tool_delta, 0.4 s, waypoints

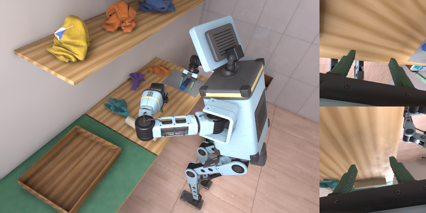R 296 1014 1270, -25 87 -42, 87 1 -50, 71. L 129 1003 1044, 28 91 30, 31 -38 87, 73. Base. Camera 1149, 7 69 72, 99 -10 0

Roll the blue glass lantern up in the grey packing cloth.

R516509492500511498499 L485521508510508528493 B500500500
